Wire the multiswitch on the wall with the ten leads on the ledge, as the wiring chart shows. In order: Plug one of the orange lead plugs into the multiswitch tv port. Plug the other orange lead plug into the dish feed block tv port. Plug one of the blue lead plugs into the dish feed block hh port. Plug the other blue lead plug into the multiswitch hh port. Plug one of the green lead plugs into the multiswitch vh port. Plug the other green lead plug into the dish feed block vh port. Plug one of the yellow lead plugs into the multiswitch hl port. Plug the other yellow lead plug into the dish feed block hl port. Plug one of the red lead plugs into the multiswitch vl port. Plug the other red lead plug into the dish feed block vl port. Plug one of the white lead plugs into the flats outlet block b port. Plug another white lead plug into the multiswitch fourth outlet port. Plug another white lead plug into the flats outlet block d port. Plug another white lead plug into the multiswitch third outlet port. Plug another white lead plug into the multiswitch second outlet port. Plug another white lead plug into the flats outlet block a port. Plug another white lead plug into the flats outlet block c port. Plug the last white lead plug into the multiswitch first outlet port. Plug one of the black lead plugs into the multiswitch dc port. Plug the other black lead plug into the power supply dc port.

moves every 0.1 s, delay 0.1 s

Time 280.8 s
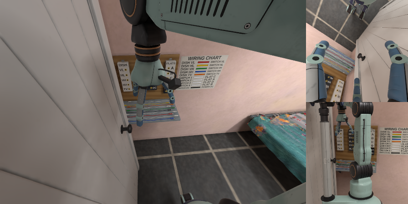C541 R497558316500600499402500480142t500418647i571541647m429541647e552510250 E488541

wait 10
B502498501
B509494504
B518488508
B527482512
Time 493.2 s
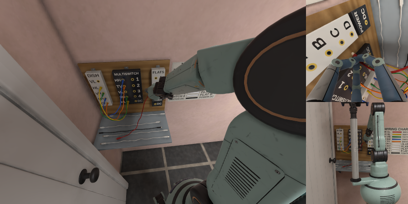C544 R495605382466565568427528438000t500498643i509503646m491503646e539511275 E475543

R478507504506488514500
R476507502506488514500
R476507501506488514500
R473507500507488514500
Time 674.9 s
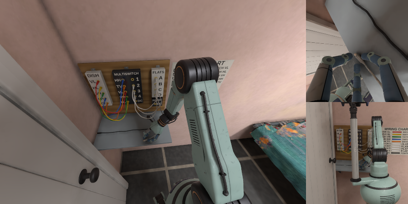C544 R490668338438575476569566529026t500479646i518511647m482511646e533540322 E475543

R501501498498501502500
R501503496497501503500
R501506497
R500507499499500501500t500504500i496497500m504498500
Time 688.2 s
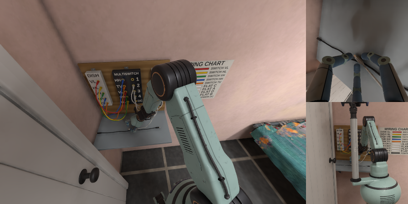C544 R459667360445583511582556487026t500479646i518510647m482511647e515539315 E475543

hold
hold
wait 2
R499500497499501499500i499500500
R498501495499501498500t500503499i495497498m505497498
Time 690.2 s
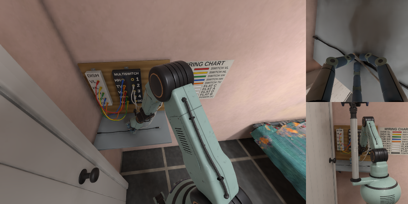C544 R459670358447584511583554486013t500486647i512507647m487507647e513541315 E475543

R500501500t500505500i495497500m505497500
Rt500505500i500500499m500500499
Rt500505500i500501499
Rt500502500i497499499m503499499
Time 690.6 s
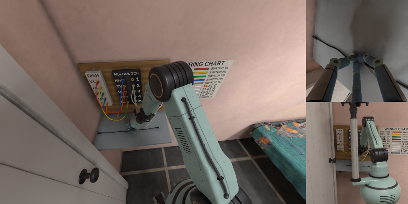C544 R459671358447584511583554486005t500492647i510505647m489505647e513541316 E475543

Rt500506496i487493494m513493494
Rt500515489i474486483m525486484
Rt500525481i465481469m534481470
Rt500520486i470485475m530485476
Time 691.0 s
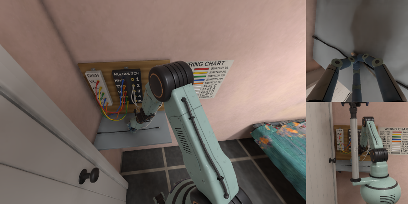C544 R459671358447584511583554486000t500496645i509502646m491503646e513541316 E475543

Rt500524481i464482465m536482466
hold
hold
R500497500
R500495499
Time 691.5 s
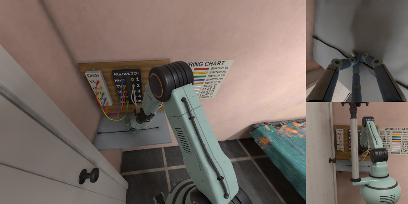C544 R459671358447584511583554486000t500497643i509502646m491502646e513540315 E475543

R500493495
R501494490
R502495488
R501497490
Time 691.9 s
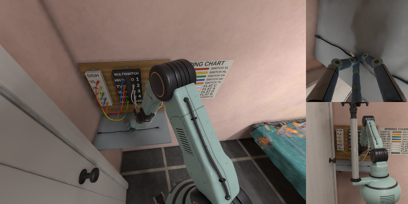C544 R460668355447584511583554486000t500497643i509502646m491502646e514537313 E475543

R501499494
hold
hold
R500499494499501500500
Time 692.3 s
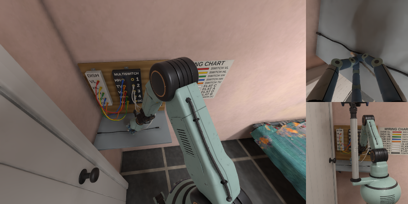C544 R460667353447584511583554486000t500497643i509502646m491502646e514537312 E475543

R501498486498502499500
R503497472496503499500
R504496460494504498500
R506493451493506498500
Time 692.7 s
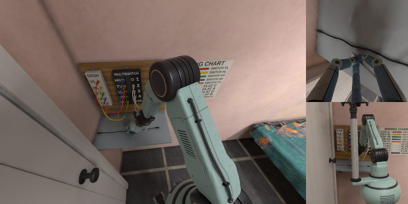C544 R461666344449585509583552480000t500497643i509502646m491502646e514533307 E475543

R508488449492508498500
R510477457493509500500
R510466467494510502500
R509456478495512504500
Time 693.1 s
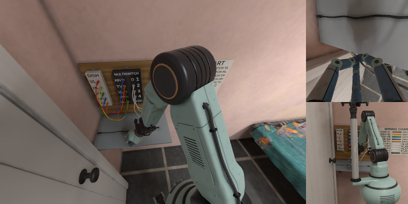C544 R464658325450587507580549465000t500497643i509502646m491502646e520522293 E475543

R508450489496514506500
R506448497497515508500
R504447503497515509500
R505448507497515509500
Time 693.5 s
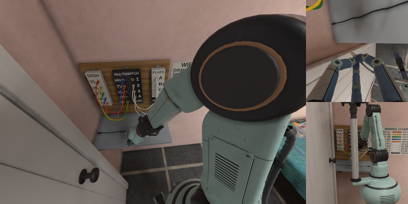C544 R467636321444582514565554447000t500497643i509502646m491502646e536511273 E475543

R507448511497515510500
R509450514496515511500
R511451518496516511500
R512453521496516511500
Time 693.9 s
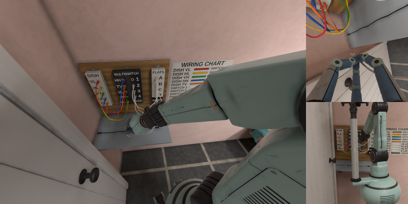C544 R471613326436573524542559431000t500497643i509502646m491502646e548508256 E475543

R512454523496515511500
R511457526495515511500
R510459531495516510500
R508463537495516510500
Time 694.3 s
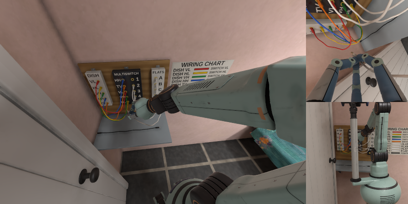C544 R476593337432564535515559420000t500497643i509502646m491502646e551508247 E475543

R505468541494516509500
R502476545493516509500
R498485549494515508500
R493495553494515508500
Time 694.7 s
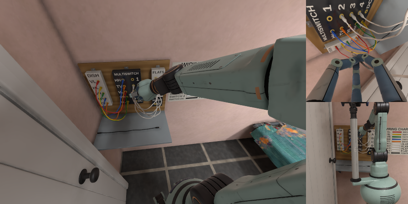C544 R478580356433559545487551415000t500497643i509502646m491502646e546508255 E475543

R490504552494513507500
R489510546495511505500
R489512537496508503500
R493508524498505502500
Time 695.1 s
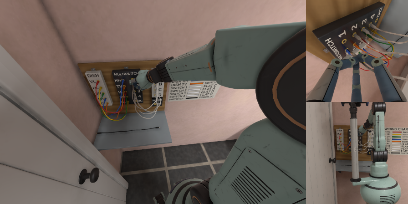C544 R474582377436558551468541414000t500497643i509502646m491502646e540510272 E475543

R496504514
hold
R500500501
hold
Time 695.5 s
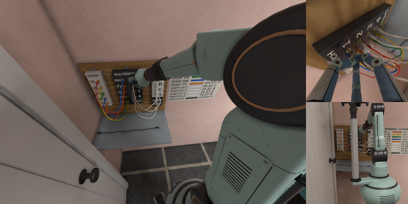C544 R472584383437558552465539415000t500497643i509502646m491502646e539511276 E475543

hold
R500500502
R499499504499500501500
R499499505
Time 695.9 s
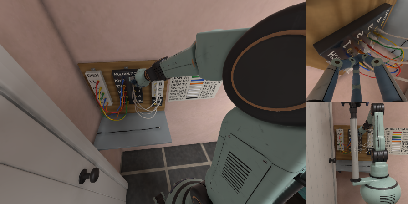C544 R472584384437558552465539415000t500497643i509502646m491502646e538512276 E475543

R499500506499500500500
R500500505
R500500505
R499500504
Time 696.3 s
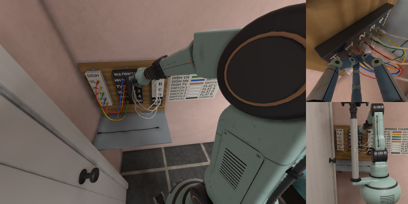C544 R472584386437558551465538414000t500498643i509502646m491502646e538512278 E475543

R499500504
Rt500522483
hold
hold
R499500506501502501500
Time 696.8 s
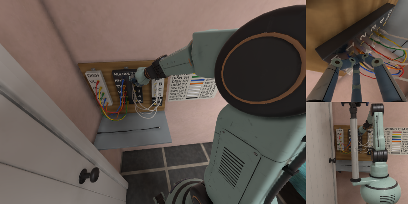C544 R472584387437558551465538414000t500498643i509502646m491503646e538512279 E475543

R499500509502503501500
R499500511503503500500
R499501513503503500500
R499501512
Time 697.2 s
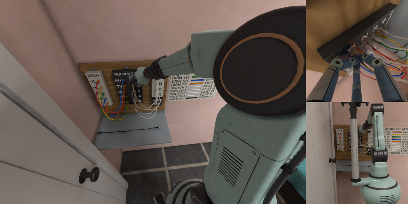C544 R472584389438556554463540416000t500499643i508504646m491503646e537513281 E475543

hold
hold
hold
R500500502
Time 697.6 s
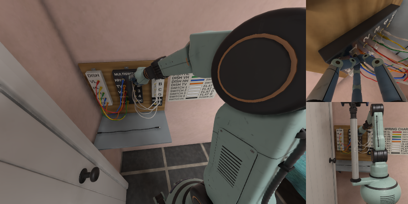C543 R471584390438556555462540416000t500499642i509504647m491504646e537513281 E475543

R501500497
R501500497
hold
R501500498
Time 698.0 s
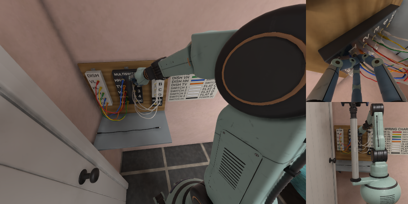C544 R472584388439556556461540417000t500499643i509503646m491503646e538512278 E475543

hold
Rt500521484i464482466m535482467
Rt500514490i471486476m528486477
Rt500500499i488495492m512495492
Rt500489504i501503500m499503500
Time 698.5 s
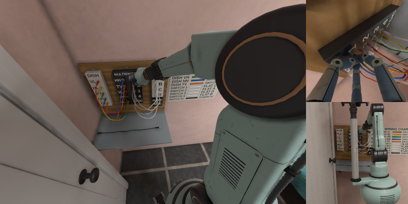C544 R472584388439556556461541417000t500497643i509502646m491503646e538512278 E475543

Rt500489503i503504500m497504500
Rt500492503
Ri502504500
Rm499502501
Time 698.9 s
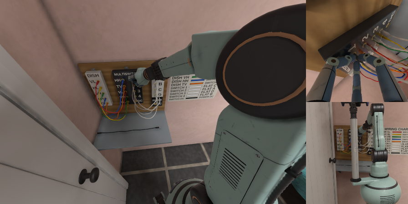C544 R472584388439556556461541417011t500487647i512506646m488506646e538512278 E475543

Ri500501501
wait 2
R500499498t500498500i501501500m499501500
R501499496t500496500i504502500m497502500
R503497495
R505495495t500496500i505502500m496502500
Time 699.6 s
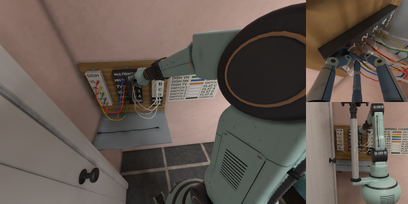C544 R472584387439556556461541417016t500484647i513508647m486508647e538512277 E475543

R506495495t500496500i504502500m496502500
R507495493500501500500
R510493484501503500500
R513492473502506499500
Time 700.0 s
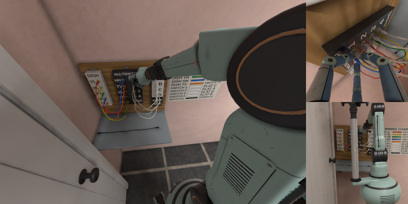C544 R475581384439556557460541418025t500480647i518510647m482510647e540510271 E475543

R516495461503509499500
R516501454503512499500
R515508453502513497500
R513515454500513496500
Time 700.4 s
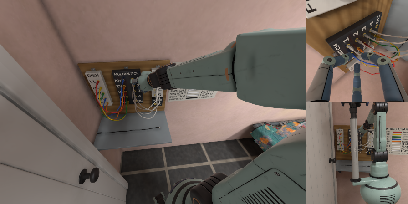C544 R482580366450554568449545427026t500479647i518510647m482510647e550508251 E475543

R511523456498514496500
R510529458496515494500
R508534462494515492500
R507536466492514491500
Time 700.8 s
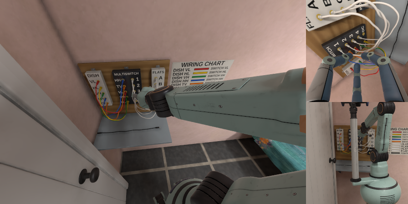C544 R488590347470559575438547438026t500479647i518510647m482510647e560509247 E475543

R505537473491514491500
R505538478491514491500
R505541483492514490500
R505542487492514490500
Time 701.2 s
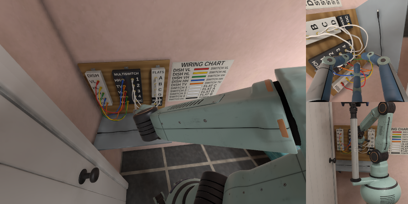C544 R491606335494570571432549446026t500479647i518510647m482510647e552508258 E475543

R506541492492513490500
R507542495492514490500
R507543498493514491500
R508545500493514490500
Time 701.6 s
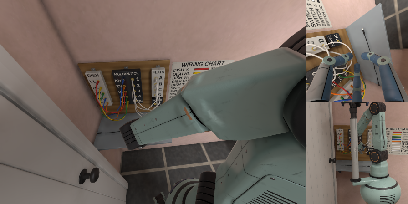C544 R495625332519577561429554455026t500479647i518510647m482510647e532511270 E475543

R508544503493514490500
R508543505494514491500
R508544509495515491500
R509543515495515491500
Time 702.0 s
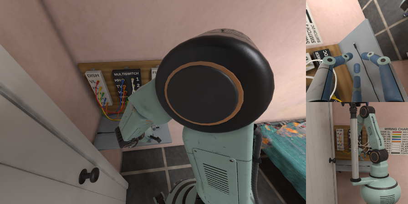C544 R500644333542577547428560465026t500479647i518510647m482510647e510522285 E475543

R509540522496515492500
R509535527496515492500
R510528535496516492500
R510520541497515494500
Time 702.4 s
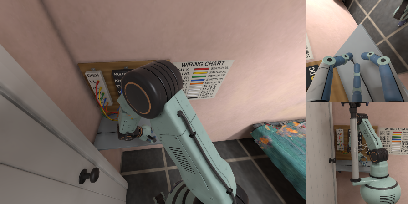C544 R504661342562573529430568477026t500479647i518510647m482510647e498540303 E475543

R510513539497513496500
R509508534498510497500
R506505522499506498500
R503504510499503499500
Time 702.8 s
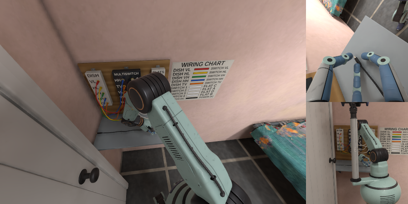C544 R509666358570570513431571487026t500479647i518510647m482510647e498550314 E475543

R501502503
R500501501
hold
hold
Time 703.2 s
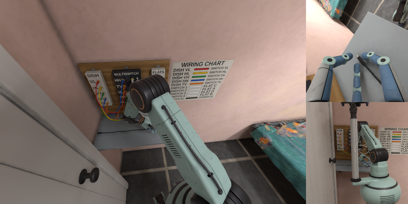C544 R509667359571570512431572488026t500479647i518510647m482510647e498551315 E475543

R499502503501501501500i499500500m501500500
R497504505501502502500
R497506505
R499507503500501501500
R500506501
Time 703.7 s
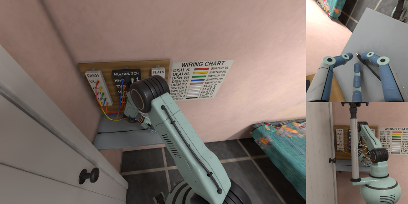C544 R508669361570571511430570490025t500479647i517510647m483510647e498553317 E475543

R500505500
hold
hold
R500500500
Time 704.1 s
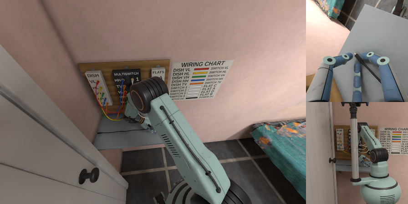C544 R508671361569571511429570490025t500479647i517510647m483510647e498554317 E475543

hold
Rt500506500i495497500m505497500
R500501500
R500502500t500506500i495497500m505497500
R500502501t500506500i495497500m505497500
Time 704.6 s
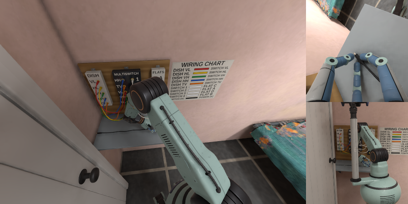C544 R508671361569571511429570490014t500485647i513508647m487508647e498555317 E475543

R500502500t500506500i495497500m505497500
R500501500t500506499i494497499m505497499
Rt500506499i499500499m501500499
Rt500506500
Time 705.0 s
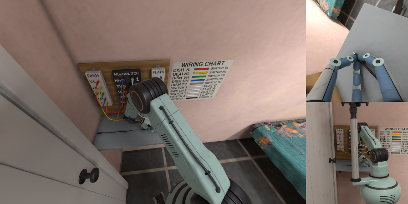C544 R508672361569571511429570490006t500492646i511505648m489505648e497555317 E475543

Rt500506497i488494494m512494494
Rt500514490i475487484m524487484
Rt500523481i465481470m534481470
Rt500525480i464481466m536481467
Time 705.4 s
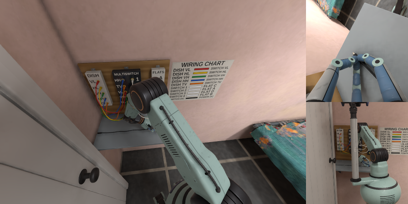C544 R508672361569571511429570490000t500497644i509503646m491503646e498555317 E475543

Rm536482467
Rt500523482
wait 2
R500497499
R500493497500499500500
